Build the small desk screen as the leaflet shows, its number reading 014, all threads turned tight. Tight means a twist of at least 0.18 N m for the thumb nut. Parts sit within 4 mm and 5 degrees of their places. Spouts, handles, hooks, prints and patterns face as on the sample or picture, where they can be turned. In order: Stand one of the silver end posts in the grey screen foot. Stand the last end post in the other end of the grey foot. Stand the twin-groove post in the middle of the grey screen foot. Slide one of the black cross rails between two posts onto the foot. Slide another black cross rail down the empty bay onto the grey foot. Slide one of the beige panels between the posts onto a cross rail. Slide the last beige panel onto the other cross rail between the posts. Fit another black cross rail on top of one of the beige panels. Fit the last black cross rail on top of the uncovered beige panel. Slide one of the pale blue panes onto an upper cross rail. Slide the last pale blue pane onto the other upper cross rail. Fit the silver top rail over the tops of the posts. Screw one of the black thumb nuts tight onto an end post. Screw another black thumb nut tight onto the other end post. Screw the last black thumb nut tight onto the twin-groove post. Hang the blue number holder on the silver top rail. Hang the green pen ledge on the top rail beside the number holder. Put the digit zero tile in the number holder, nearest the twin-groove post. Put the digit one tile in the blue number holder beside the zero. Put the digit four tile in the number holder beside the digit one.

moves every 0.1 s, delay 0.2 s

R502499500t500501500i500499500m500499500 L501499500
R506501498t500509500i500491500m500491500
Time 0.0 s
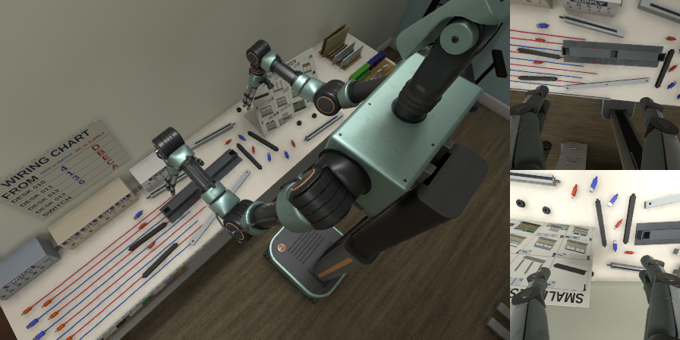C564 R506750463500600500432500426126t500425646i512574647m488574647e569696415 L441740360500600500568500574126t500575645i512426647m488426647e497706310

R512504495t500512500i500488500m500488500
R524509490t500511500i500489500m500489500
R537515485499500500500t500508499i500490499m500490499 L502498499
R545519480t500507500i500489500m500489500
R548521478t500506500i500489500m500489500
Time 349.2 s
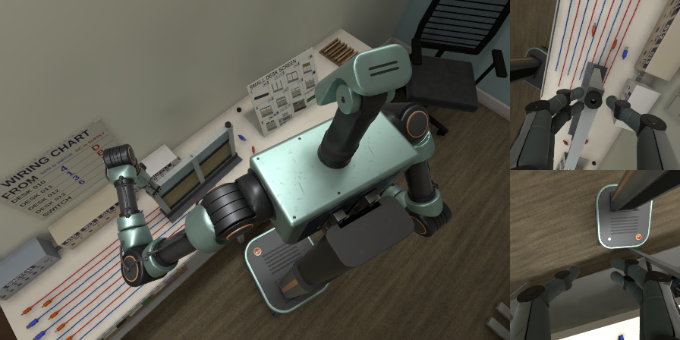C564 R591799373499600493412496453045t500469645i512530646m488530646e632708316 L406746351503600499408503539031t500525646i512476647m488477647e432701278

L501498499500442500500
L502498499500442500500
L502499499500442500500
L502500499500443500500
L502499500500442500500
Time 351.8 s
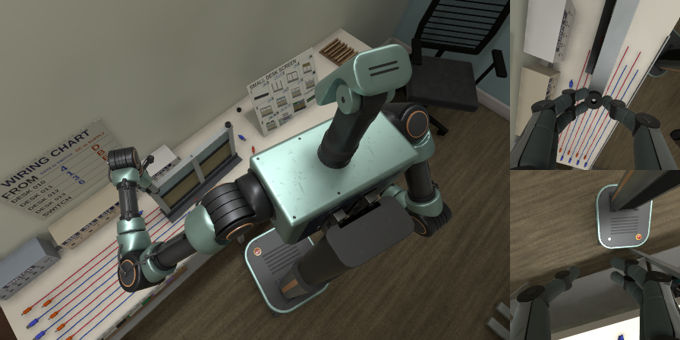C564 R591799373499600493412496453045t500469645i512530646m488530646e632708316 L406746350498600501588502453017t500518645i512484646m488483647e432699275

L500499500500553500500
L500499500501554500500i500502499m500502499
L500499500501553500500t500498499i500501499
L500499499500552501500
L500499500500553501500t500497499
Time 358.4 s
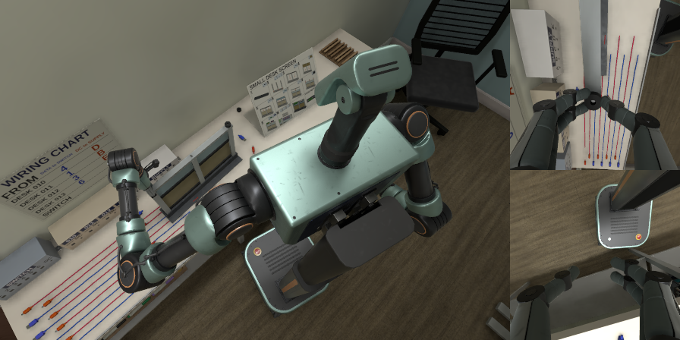C564 R591799373499600494412496453045t500469645i512530646m488530646e632708316 L406747350498600502568503426013t500515644i512486645m488484646e432699274

L502499501500513500500
hold
hold
L503498501500500500500
L503497501500499500500t500478489i500519492m500516493
L502498501500498500500t500492497i500507498m500506498
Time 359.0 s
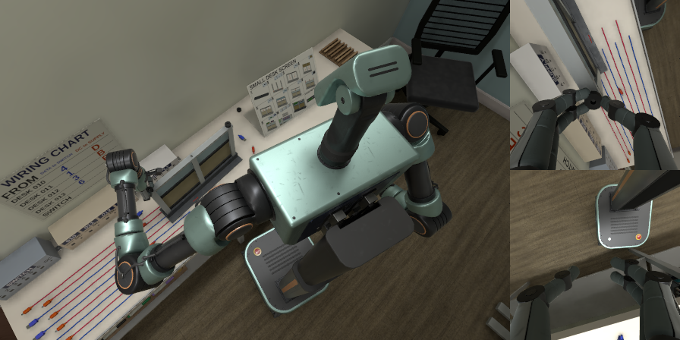C564 R591799373499600494412496453045t500469645i512530646m488530646e632708316 L406747350499600503528503404013t500515644i512485646m488485645e431698273

L502498501500497500500t500501500i500499500m500499500
Lt500502500i500498500m500498500
Lt500502500i500497500m500496500
Lt500503500i500496500m500496500
Lt500505500i500494500m500494500
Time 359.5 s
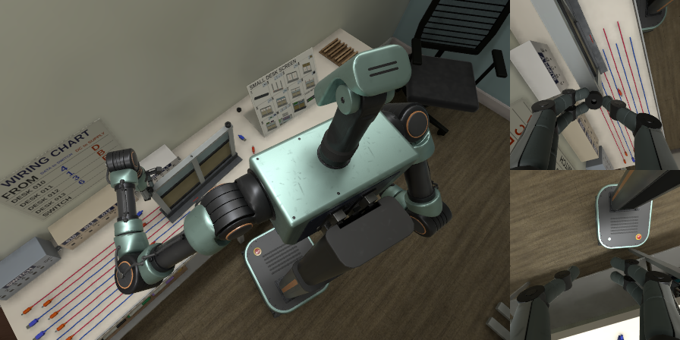C564 R591799373499600494412496453045t500469645i512530646m488530646e632708316 L406747350499600503531503405018t500518645i512483646m488484646e431697273

Lt500505500m500494500
Lm500496500
L501495499
L501490499t500503501i500497501m500498501
L506483499
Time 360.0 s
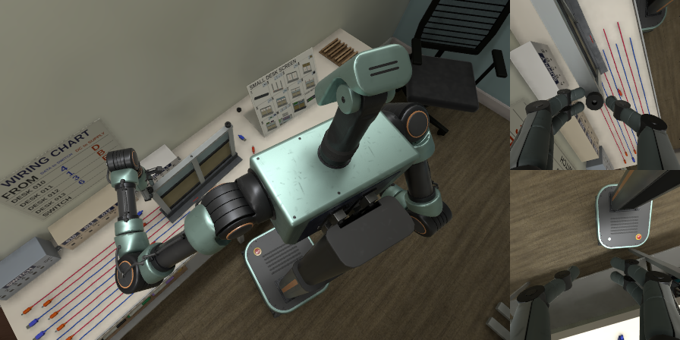C564 R591799373499600493412496453045t500469645i512530646m488530646e632708316 L407746350499600503531503405030t500524645i512477646m488476646e431698273

L513475498
L526477496t500501500m500499500
L539486494i500499500
L545499493
L543509493
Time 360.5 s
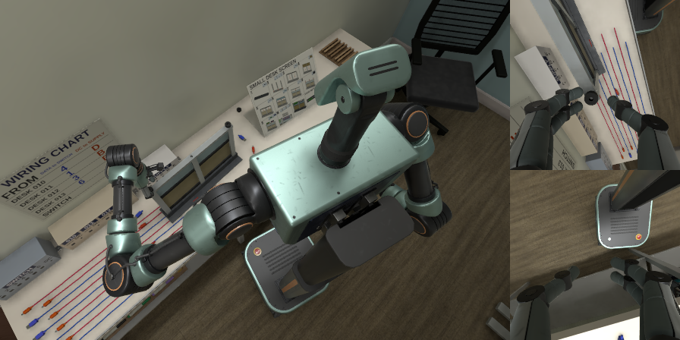C564 R591799373499600493412496453045t500469645i512530646m488530646e632708316 L412738349499600503531503405035t500527646i512475647m488475647e427690270

L532511495
L518508497
L507503499
L502501500
hold
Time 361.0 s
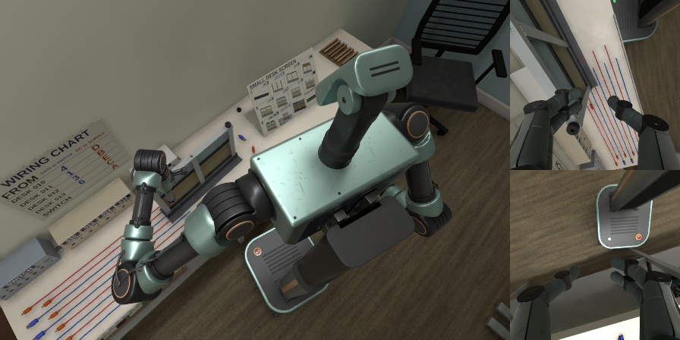C564 R591799373499600494412496453045t500469645i512530646m488530646e632708316 L429740347499600503531503405036t500527646i512474647m488474647e432694267

hold
hold
B498497495
B494492484
B488485469
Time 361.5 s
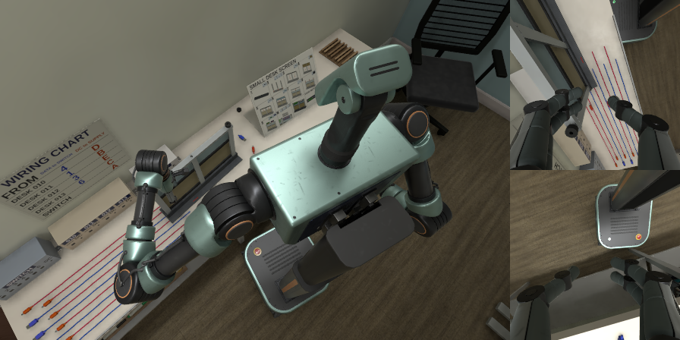C564 R591799373499600494412496453045t500469645i512530646m488530646e632708316 L430741347499600503531503405036t500527646i512474647m488474647e432695267

B482478455
B476471442
B472467434
B470466429
B468464424
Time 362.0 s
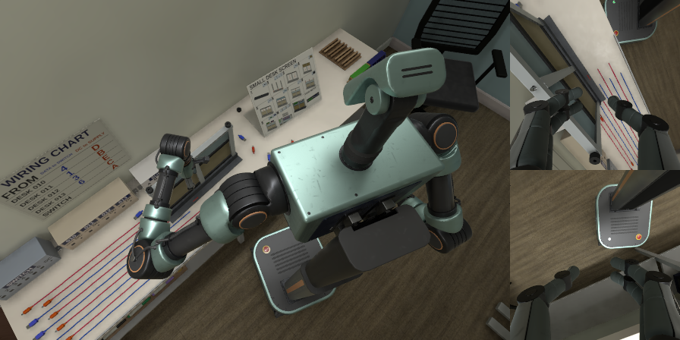C564 R609799365499600494407496464045t500469645i512530646m488530646e643708304 L445741360500600503519503402036t500527646i512474647m488474647e439695280

B468464423
B470466429
B474470436
B477474445
B482479455
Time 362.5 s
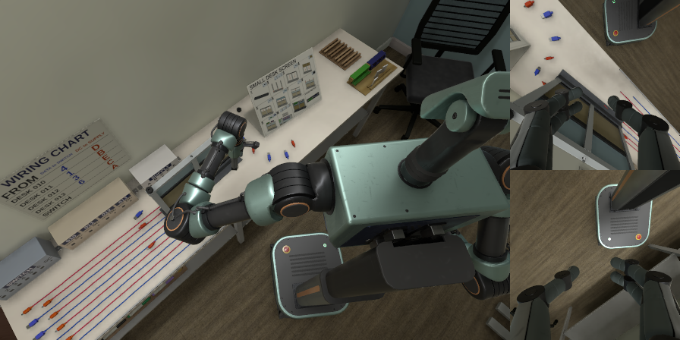C564 R648799338496600495400496493045t500469645i512530646m488530646e660708273 L490741380500600503490503401036t500527646i512474647m488474647e457695304

B488486470
B495493485
B501500491
B509507485
B517512470
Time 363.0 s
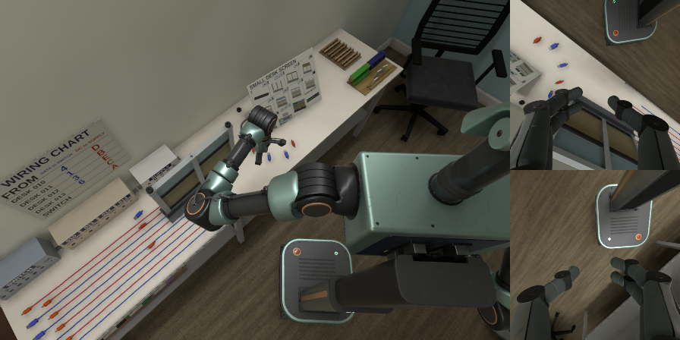C564 R661799324495600495400496505045t500469645i512530646m488530646e666708255 L509741384500600503478503402036t500527646i512474647m488474647e470696315

B525517455
B532521442
B537524434
B540526428
B542527424
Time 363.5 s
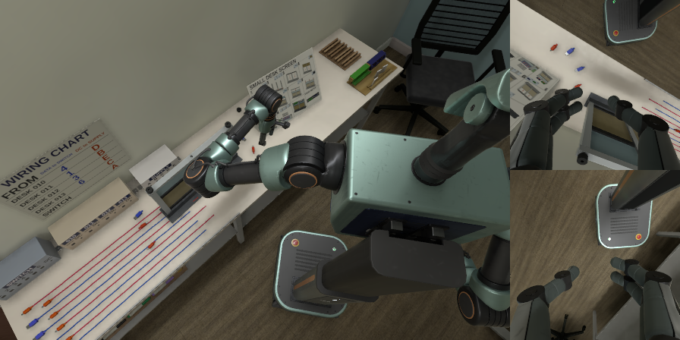C564 R656799326495600496402496519045t500469645i512530646m488530646e654708257 L515741408501600503464503407036t500527646i512474647m488474647e467695340

B541527424
B538525429
B534522437
B528519448
B522515458
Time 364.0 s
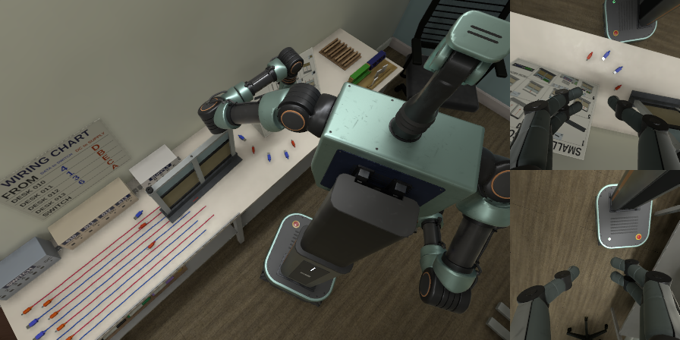C564 R651799332494600497411496545045t500469645i512530646m488530646e630708265 L536741448502600502441503419036t500527646i512474647m488474647e472695395

B515510472
B506504488
hold
hold
hold
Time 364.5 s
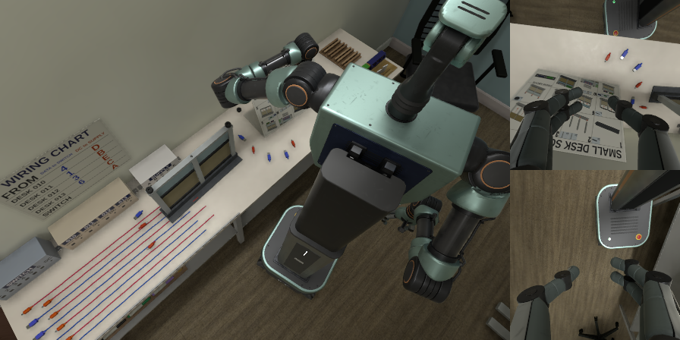C564 R650799334494600497416496554045t500469645i512530646m488530646e620708271 L548741463502600502432502426036t500527646i512474647m488474647e480695421

hold
hold
hold
hold
hold
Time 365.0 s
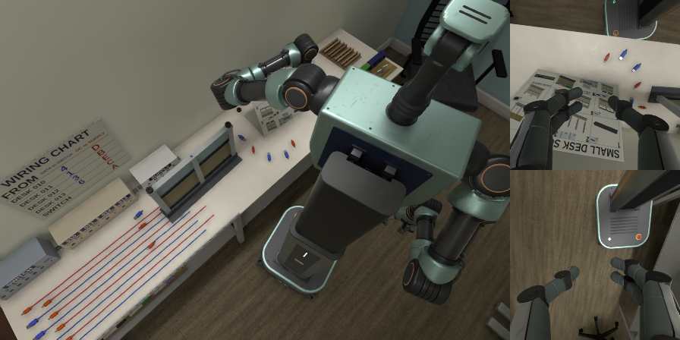C564 R649799334494600498416496554045t500469645i512530646m488530646e620708270 L548741461502600502432503426036t500527646i512474647m488474647e480695420

hold
R500502499 L500501499
R500508500e500508500 L500507499e500508500
R500516500e500517500 L500516500e500517500
R500522499e500522500 L501522499e501524499
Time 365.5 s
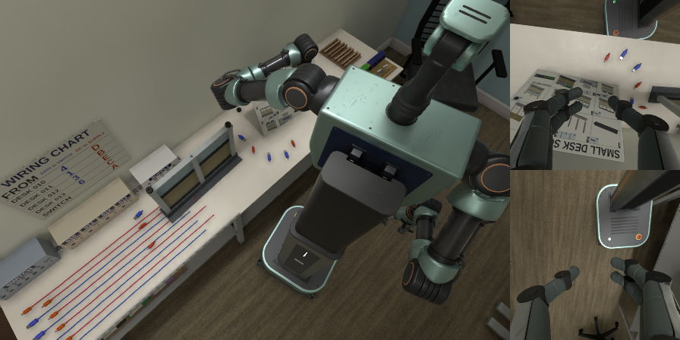C564 R649799334494600498416496554045t500469645i512530646m488530646e620708271 L548742461502600502432503426036t500527646i512474647m488474647e480696420

R501523499e500522500 L501523499e501524498
R501521499e500521500 L500520499e500521500
R500515500e500518499 L500514499e498515503
hold
R500500499
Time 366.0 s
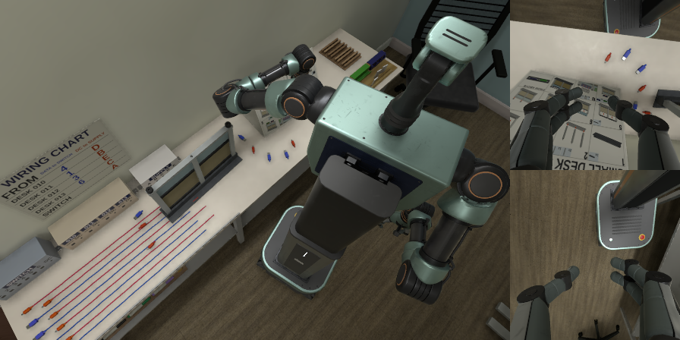C564 R649811334494600498416496554045t500469645i512530646m488530646e620719271 L548753461502600502433503426036t500527646i512474647m488474647e480706420

L500499500
hold
hold
L496505496498501501500
L491513492497503501500
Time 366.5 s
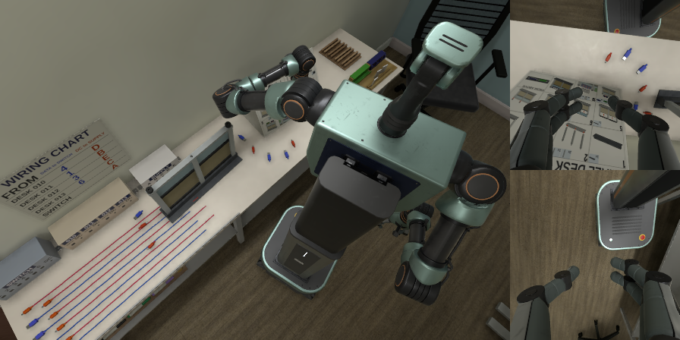C564 R649811334494600498416496554045t500469645i512530646m488530646e620721270 L548753461502600502432503426036t500527646i512474647m488474647e479708420

L482524487494506501500
L474532484492508501500
L467536483492508502500
L462537483492507502500
L460535483492505502500
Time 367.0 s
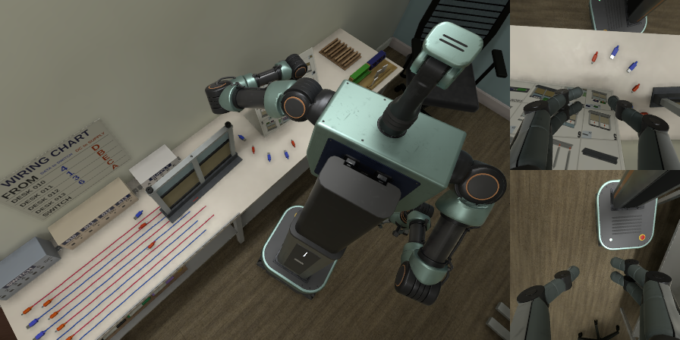C564 R649811334494600498416496554045t500469645i512530646m488530646e620721270 L539765456500600492426495433036t500527646i512474647m488474647e473700419

L459534483493504503500
L459532483494504504500
L457532482495504505500
L457531484496502505500
L455530487497501506500
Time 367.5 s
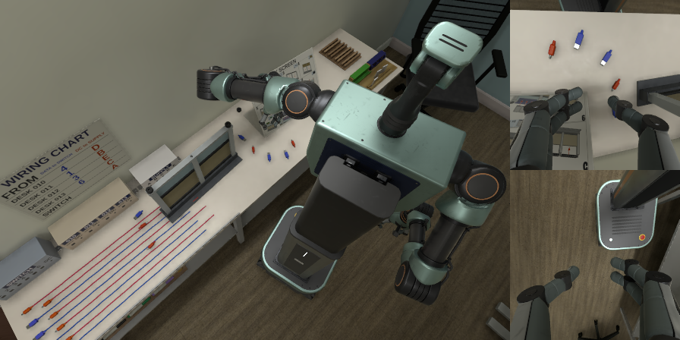C564 R649811334494600498416496554045t500469645i512530646m488530646e620721270 L520782447494598481421484440036t500527646i512474647m488474647e467685419

L452526494499499506500
L451521503501498505500
L451517513504495504500
L453514521506492503500
L455510528508490501500
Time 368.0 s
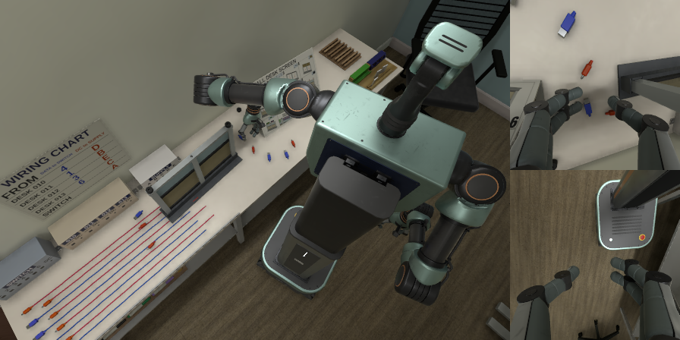C564 R649811334494600498416496554045t500469645i512530646m488530646e620721270 L492798443485596477424474441036t500527646i512474647m488474647e465686414

L460507533510488499500
L470504540512487497500
L482502545513487495500
L494500548513488494500
L502498550513488493500
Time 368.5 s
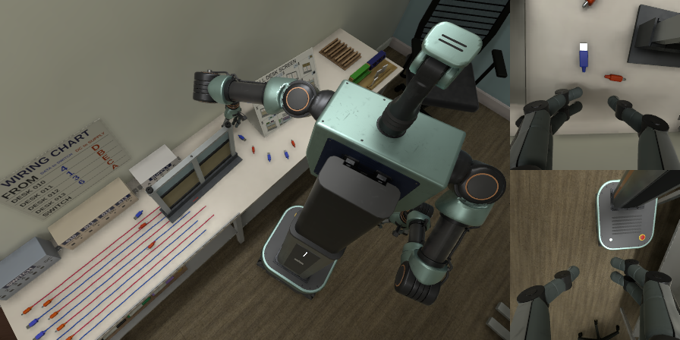C564 R649811334494600498416496554045t500469645i512530646m488530646e620721270 L472803461490599491438487423036t500527646i512474647m488474647e465684415

L510497550513489491500
L514497547511491491500
L515502539508493492500
L514507528505496495500
L512512518503498498500
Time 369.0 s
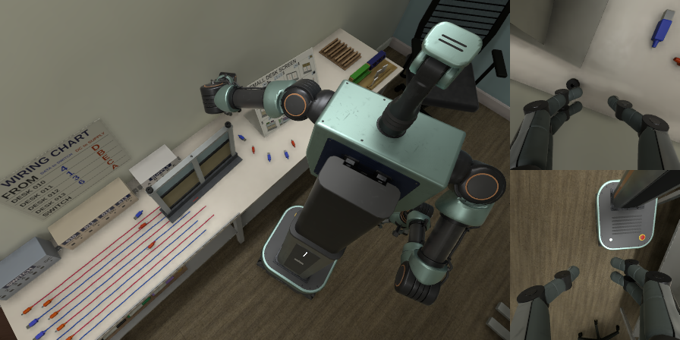C564 R649811334494600498416496554045t500469645i512530646m488530646e620721270 L474802487504599511454512412036t500527646i512474647m488474647e470697415

L509513512
L507511507
L505506504
hold
hold
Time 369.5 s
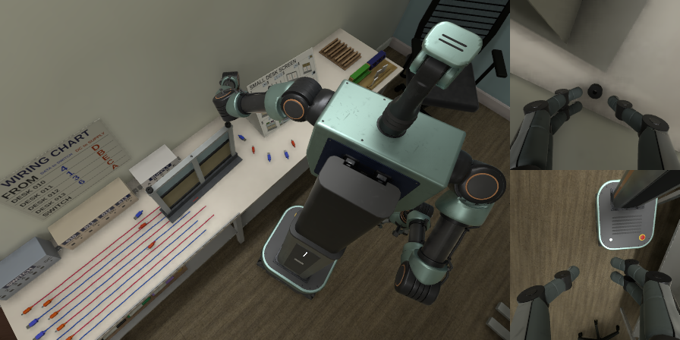C564 R649811334494600498416496554045t500469645i512530646m488530646e620721270 L479808495507599515457516411036t500527646i512474647m488474647e480710418

hold
hold
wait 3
L501501500t500497499i500503499m500502499
L501504500t500489497i500509498m500508498
L501508499t500497499i500503499m500502499
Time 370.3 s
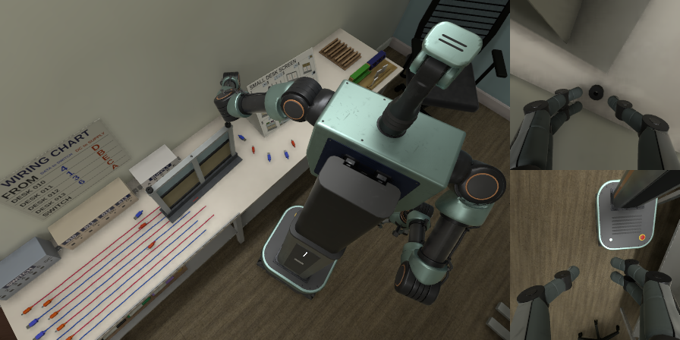C564 R649811334494600498416496554045t500469645i512530646m488530646e620721270 L479809495507599515457516411036t500527646i512474647m488474647e481711418

L501511499t500490497i500508498m500508498
L501511499t500502502i500499501m500499501
L501508500t500497500i500503500m500503500
L501505499t500505502i500497501m500497501
L500502499m500498501
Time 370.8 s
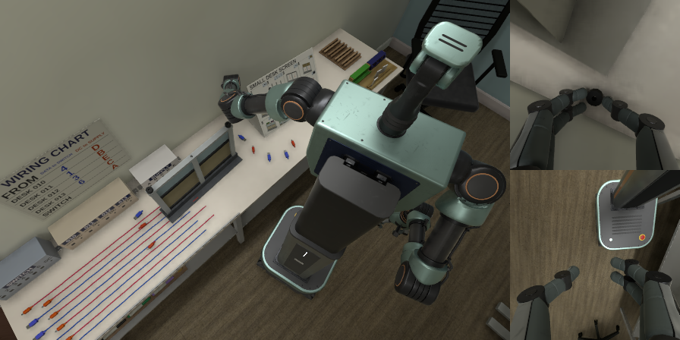C564 R649811334494600498416496554045t500469645i512530646m488530646e620721270 L480813495507599515457516411020t500518643i512481645m488481645e485714420

L499499497499500500500i500497501
L497500495498500501500
L495500492497500502500t500503501
L494500489496500502500t500503501
L493501487496500502500t500504501
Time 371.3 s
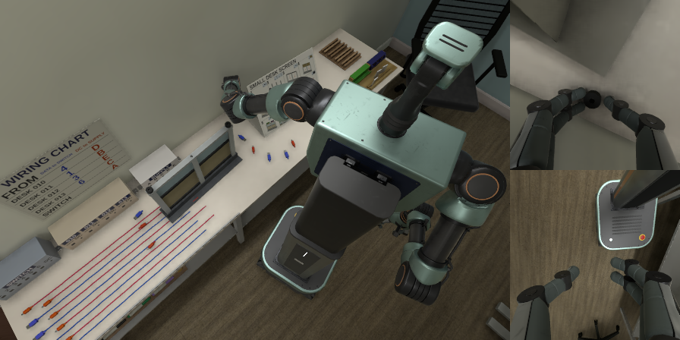C564 R649811334494600498416496554045t500469645i512530646m488530646e620721270 L479815495507599514457516411026t500521645i512479646m488478646e486715420

L492501486495500503500
L491501484495500503500t500504502
L490501483495500502500
L490501482
L491501483t500498501i500504500m500504500
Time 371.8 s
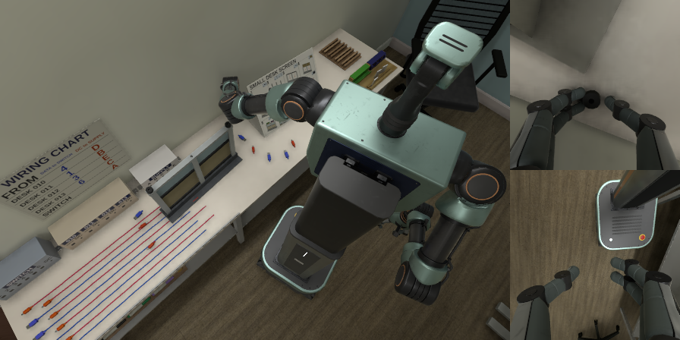C564 R649811334494600498416496554045t500469645i512530646m488530646e620721270 L476815489503600506456507410027t500523645i512478647m488478646e484714419

L492500485t500496500i500505500m500505500
L493500487500500500500t500496500i500505500
L496500492t500497499i500502499
Lt500493497i500506498m500505498
L501500499t500489496i500509497m500509497
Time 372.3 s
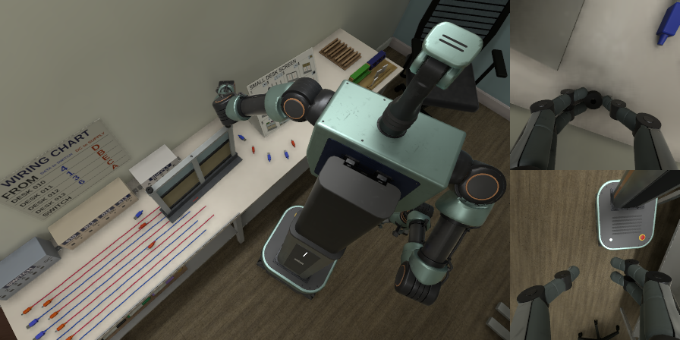C564 R649811334494600498416496554045t500469645i512530646m488530646e620721271 L471815480502600503456503410019t500518645i512482647m488481647e479711415

Lt500491496m500508497
Lt500491497
hold
hold
Lt500492497m500506498
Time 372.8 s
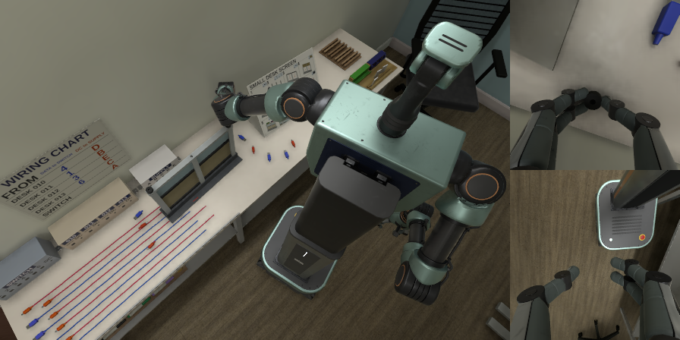C564 R649811334494600498416496554045t500469645i512530646m488530646e620721270 L470816479502600503456503410016t500516644i512483646m488483646e478711414

hold
L500496500
L500491500
L498483498499500501500
L497476494498499502500t500493498i500507498
L493475485496496505500
L490479476494493508500
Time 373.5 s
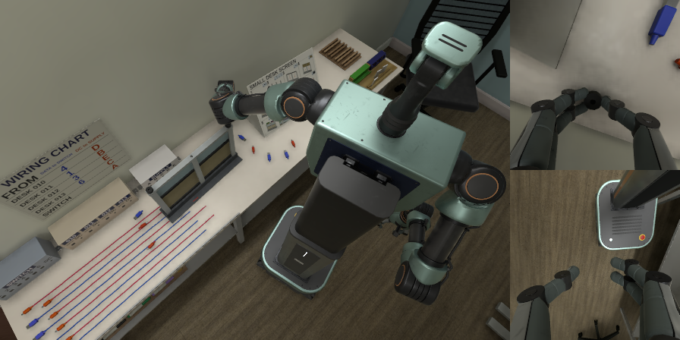C564 R649811334494600498416496554045t500469645i512530646m488530646e620721270 L470812479501600502456502410016t500516645i512483646m488483646e476708414

L489485467493490511500m500505499
L492490461492488512500i500506498
L497495458492486511500t500493498m500504499
L504496458494485510500t500494498i500505498
L518497462496483507500t500495498
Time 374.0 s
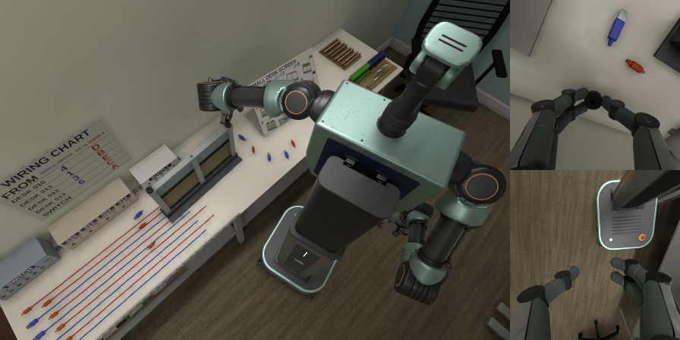C564 R649811334494600498416496554045t500469645i512530646m488530646e620721271 L465804468488599493467489406016t500516645i512483646m488483646e466691413

L531496467498481504500i500504499m500503499
L541494473499480501500t500496499
L546492480500480499500
L548490483499479498500
L547489484498480497500t500495498
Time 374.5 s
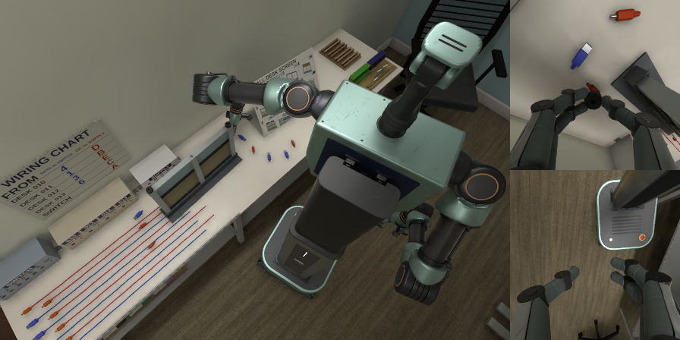C564 R649811334494600498416496554045t500469645i512530646m488530646e620721271 L476802447481596479501479402017t500517645i512483646m488483646e464685414

L549487487498480497500
L551484489499479497500t500496498i500503499m500502499
L552481492500480497500t500497499
L552479495500481497500t500496499
L552475498500480497500t500495498i500505498m500504499
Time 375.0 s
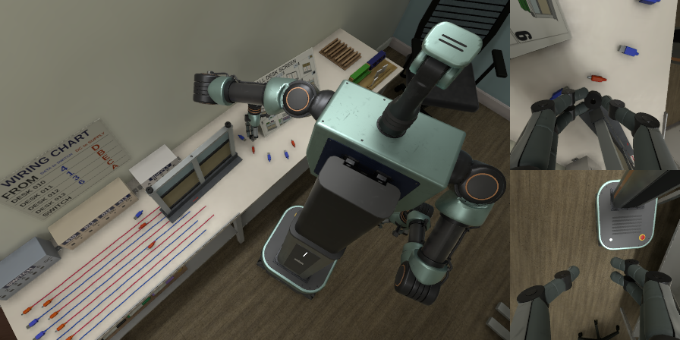C564 R649811334494600498416496554045t500469645i512530646m488530646e620721271 L501796440494596473536476410017t500517645i512483647m488483646e465685415

L550471500500480498500t500494498
L547466502500482499500
L544463502501483499500t500494498i500505499m500504499
L542459503502484500500
L541459503502484501500
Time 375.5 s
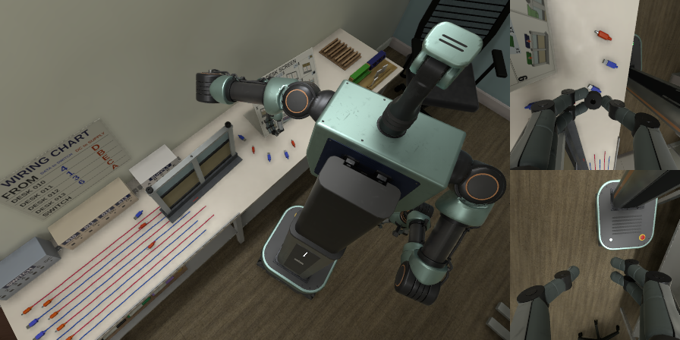C564 R649811334494600498416496554045t500469645i512530646m488530646e620721271 L528782439507596473563475426017t500517645i512483646m488483646e466686417

L540459502503485502500
L538458501504486502500
L533460500505487503500t500495498
L527466500505489503500m500503499
L519476500504492502500
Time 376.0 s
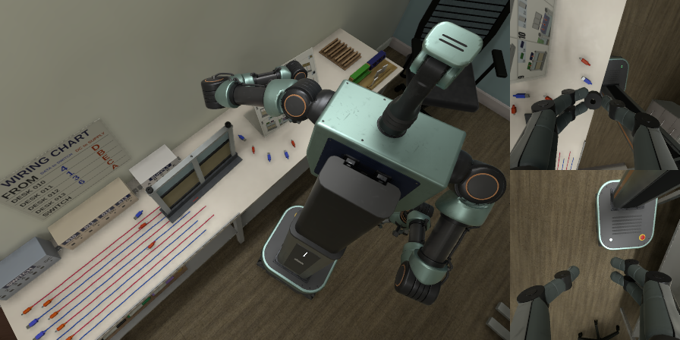C564 R649811334494600498416496554045t500469645i512530646m488530646e620721271 L549760441511598481581480445017t500517645i512483647m488483646e471697418

L508488500502496502500i500504499
L502495499t500495499
Li500505498
hold
hold
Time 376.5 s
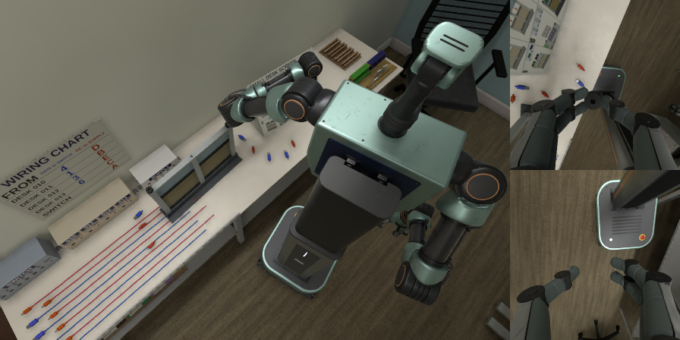C564 R650811334494600498416496554045t500469645i512530646m488530646e620721270 L557750442509599488588486455017t500517645i512483647m488483646e484716416

Lt500496498i500503499m500502499
Lt500497499m500501500
L500500500
L500501500i500503499
Lt500497499m500502499
